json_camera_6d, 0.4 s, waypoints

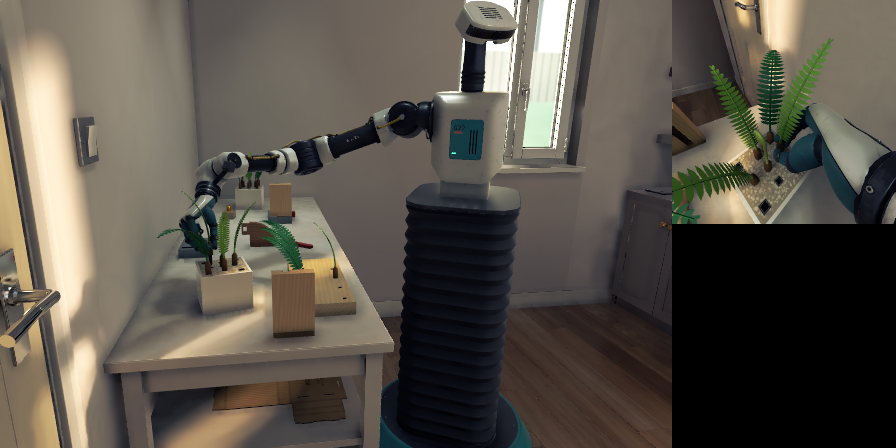R -318 54 1146, 39 91 -11, -64 19 -74, 8, tips 15 34 124, 24 56 125, 7 57 124, -11 43 56, -22 42 51. Base. Camera 1269, 1 -97 -26
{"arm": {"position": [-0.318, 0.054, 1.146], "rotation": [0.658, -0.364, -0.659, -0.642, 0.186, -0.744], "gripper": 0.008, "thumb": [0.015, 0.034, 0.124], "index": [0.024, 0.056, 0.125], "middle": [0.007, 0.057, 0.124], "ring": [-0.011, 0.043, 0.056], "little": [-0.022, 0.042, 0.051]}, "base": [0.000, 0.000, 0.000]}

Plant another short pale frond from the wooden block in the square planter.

{"arm": {"position": [-0.319, 0.065, 1.149], "rotation": [0.658, -0.364, -0.659, -0.642, 0.186, -0.744], "gripper": 0.000, "thumb": [0.015, 0.043, 0.122], "index": [0.023, 0.052, 0.123], "middle": [0.006, 0.051, 0.121], "ring": [-0.010, 0.042, 0.056], "little": [-0.021, 0.041, 0.052]}, "base": [0.000, 0.000, 0.000]}
